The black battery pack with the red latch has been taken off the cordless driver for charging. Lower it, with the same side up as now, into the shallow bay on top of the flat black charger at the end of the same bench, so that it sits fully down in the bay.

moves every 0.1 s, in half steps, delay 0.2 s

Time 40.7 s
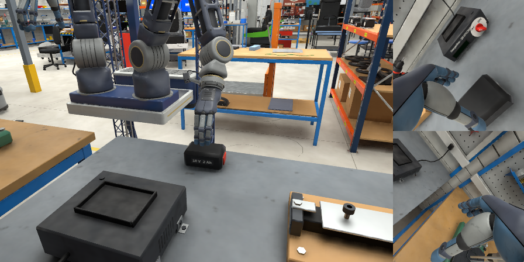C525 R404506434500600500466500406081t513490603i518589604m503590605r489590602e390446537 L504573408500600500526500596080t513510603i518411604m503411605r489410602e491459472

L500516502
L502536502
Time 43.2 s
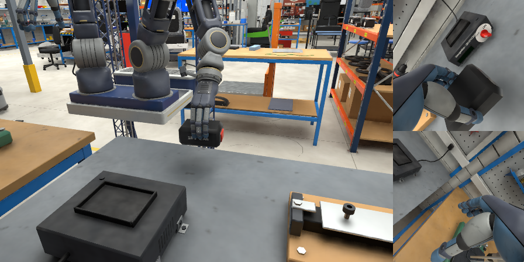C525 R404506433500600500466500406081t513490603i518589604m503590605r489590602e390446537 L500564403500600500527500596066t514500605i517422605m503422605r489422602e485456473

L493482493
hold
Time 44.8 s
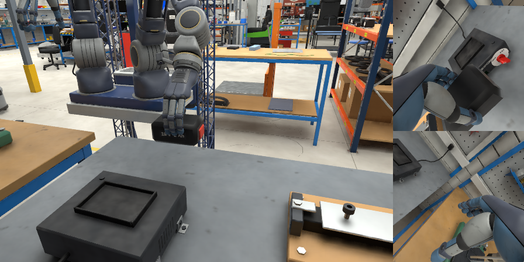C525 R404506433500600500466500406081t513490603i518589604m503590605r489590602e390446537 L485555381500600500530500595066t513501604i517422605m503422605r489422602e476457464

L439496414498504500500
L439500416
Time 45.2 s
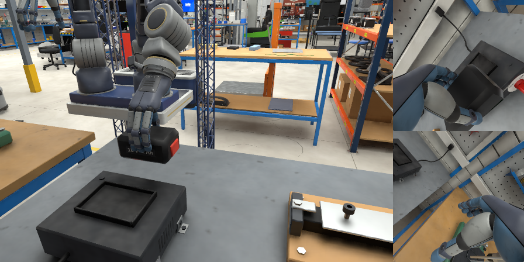C525 R404506434500600500466500406081t513490603i518589604m503590605r489590602e390446537 L471555361499600500532500595066t513501604i517422605m503422605r489422602e470464452

L462524446500502500500
L472526461
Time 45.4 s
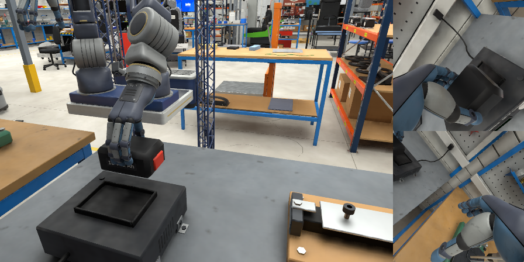C525 R404506434500600500466500406081t513490603i518589604m503590605r489590602e390446537 L466558353499600500533500594066t513501604i517422605m503422605r489422602e467468445

L481522476
L489514487498500500500
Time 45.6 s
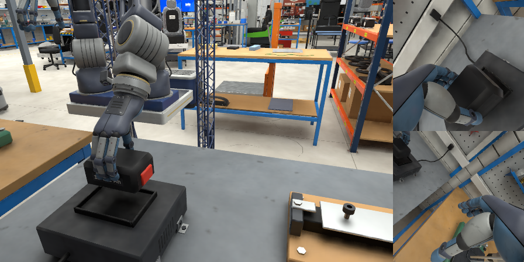C525 R404506434500600500466500406081t513490603i518589604m503590605r489590602e390446537 L462561349499600501534500594066t513501604i517422605m503422605r489422602e465472441

L495504494
hold
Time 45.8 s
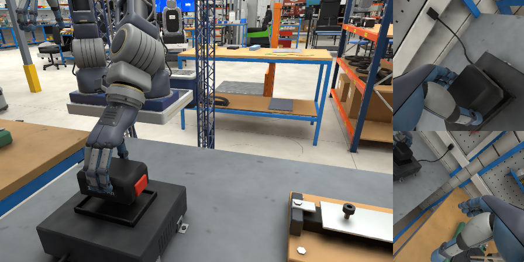C525 R404506434500600500466500406081t513490603i518589604m503590605r489590602e390446537 L461563346499600500534500594066t513501604i517422605m503422605r489422602e465474439

hold
hold
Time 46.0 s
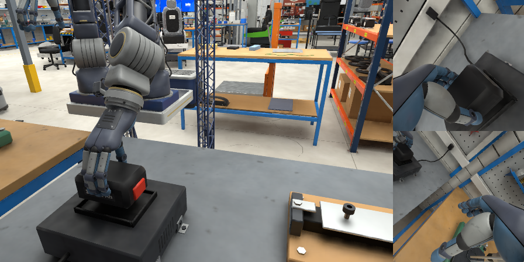C525 R404506434500600500466500406081t513490603i518589604m503590605r489590602e390446537 L461564346499600500534500594066t513501604i517422605m503422605r489422602e465474439

Lt499459494i500524498m501513498
hold
L500494502
hold
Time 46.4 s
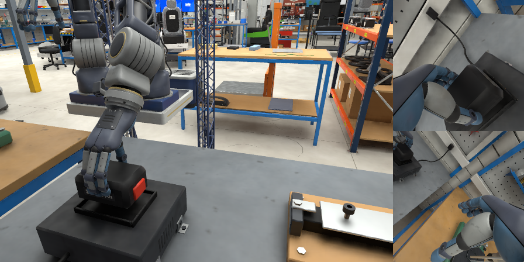C525 R404506434500600500466500406081t513490603i518589604m503590605r489590602e390446537 L461564346499600500534500594066t512501604i517422605m503422605r489422602e465474439

hold
hold
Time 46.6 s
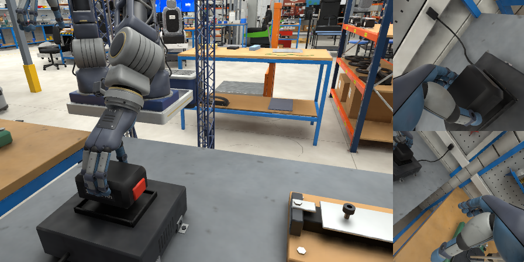C525 R404506434500600500466500406081t513490603i518589604m503590605r489590602e390446537 L461563346499600500534500594066t512501604i517422605m503422605r489422602e465474439

L502498502
L502502502
L502504502t501458494
L500506504
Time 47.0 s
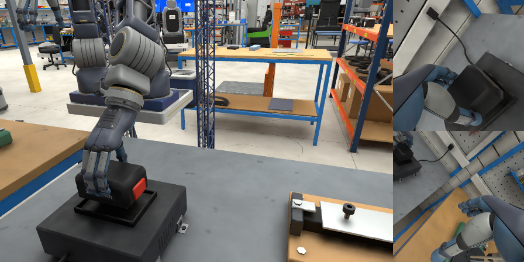C525 R404506434500600500466500406081t513490603i518589604m503590605r489590602e390446537 L461564346499600500534500594066t511501604i517422605m503422605r489422602e465474438

L500506504
L500506502
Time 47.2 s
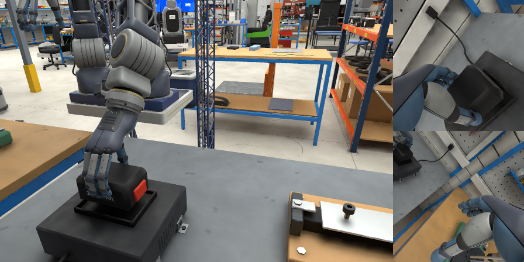C525 R404506434500600500466500406081t513490603i518589604m503590605r489590602e390446537 L461565346499600500534500594066t512501604i517422605m503422605r489422602e466475438

L502506502
L500506502
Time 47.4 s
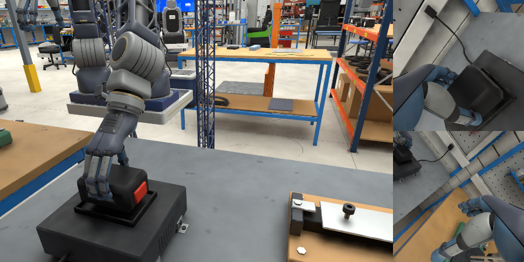C525 R404506434500600500466500406081t513490603i518589604m503590605r489590602e390446537 L461566346499600500534500594066t512501604i517422605m503422605r489422602e466475438

L500506502t502459494
L500508502
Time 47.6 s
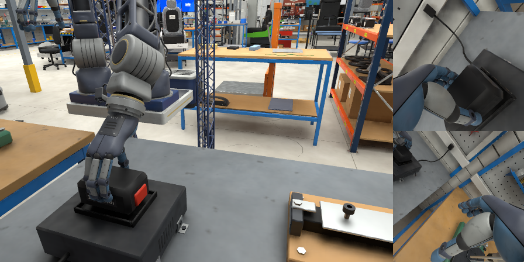C525 R404506434500600500466500406081t513490603i518589604m503590605r489590602e390446537 L461567346499600500534501594066t512501604i517422605m503422605r489422602e466476437

L500508502
L500508502
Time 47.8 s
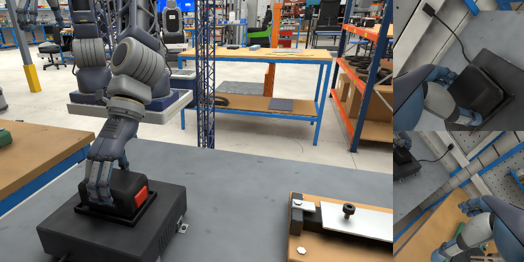C525 R404506434500600500466500406081t513490603i518589604m503590605r489590602e390446537 L461568346499600500534500594066t512501604i517422605m503422605r489422602e467476437

L500496502
hold
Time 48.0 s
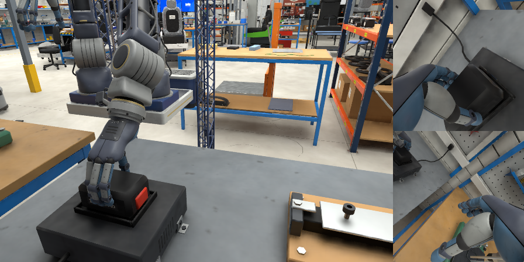C525 R404506434500600500466500406081t513490603i518589604m503590605r489590602e390446537 L461568346499600500534501594066t512501604i517423605m503422605r489422602e467476437

hold
hold
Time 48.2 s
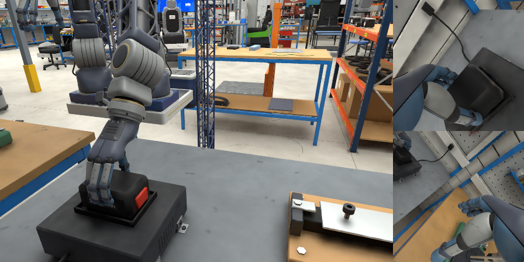C525 R404506433500600500466500406081t513490603i518589604m503590605r489590602e390446537 L461568346499600500534500594066t512501604i517423605m503422605r489422602e466476437

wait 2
L500500504t501472499i500515500m500508500r500505500
Lt500493501i500504500m500502500r500501500
Lt500502500i500499500m500499500r500499500
L500498502t500504500i500497500m500497500r500497500
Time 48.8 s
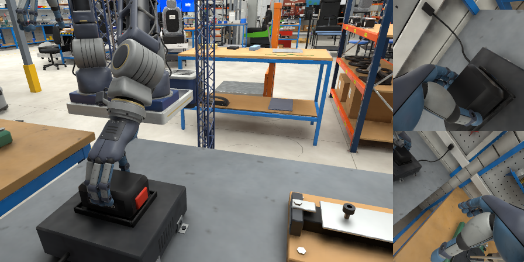C525 R404506434500600500466500406081t513490603i518589604m503590605r489590602e390446537 L462568346499600500534500594067t512502604i518422605m503421605r489421602e467476437

L500496502t500506500i500494501m500493500r500492500
L498492502t500508498i500490499m500489500r500492500
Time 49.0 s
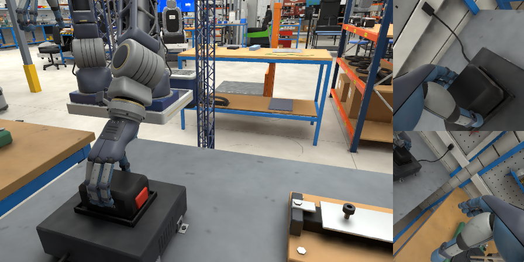C525 R404506434500600500466500406081t513490603i518589604m503590605r489590602e390446537 L462568346499600500534500594073t512505604i518419605m503419605r489419602e467476437

L498478502t501507498m500492500
L500462504t501503499i500497499r500496500
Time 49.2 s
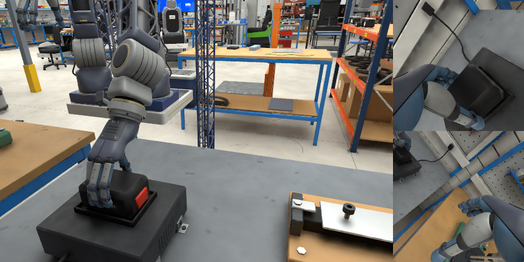C525 R404506434500600500466500406081t513490603i518589604m503590605r489590602e390446537 L461567346499600500534500594080t512511603i518412605m503412605r489413602e466476437

L505440510t500499500
L508422521
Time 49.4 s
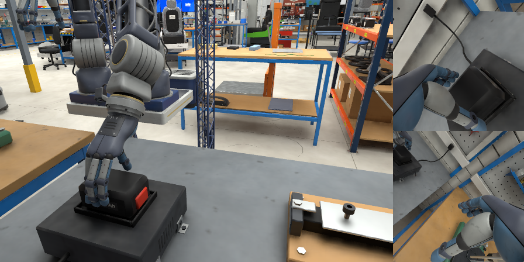C525 R404506434500600500466500406081t513490603i518589604m503590605r489590602e390446537 L461564346499600500534501594080t513512603i518411604m503410605r489412602e465474439

L515424545
L523436566
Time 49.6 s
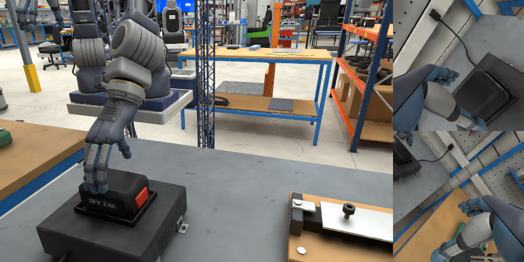C525 R404506434500600500466500406081t513490603i518589604m503590605r489590602e390446537 L462556348499600500534501594080t513511603i518411604m503410605r489410602e464470443

L525452570
L522464560
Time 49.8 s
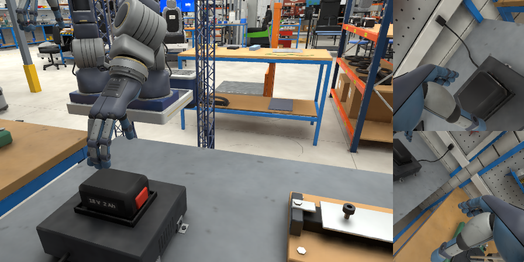C525 R404506434500600500466500406081t513490603i518589604m503590605r489590602e390446537 L465549355499600500534501594080t512510603i518411604m503410605r489410602e465464450

L514476543
L509484527
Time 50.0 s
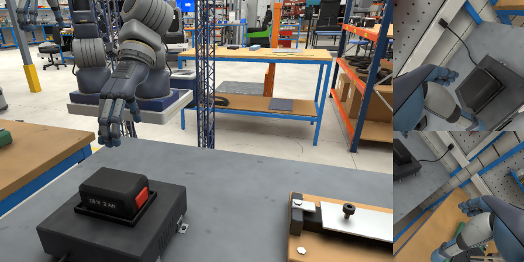C525 R404506434500600500466500406081t513490603i518589604m503590605r489590602e390446537 L467545363499600499534501594080t512510603i518411604m503410605r489410602e466460456

L503492514
hold
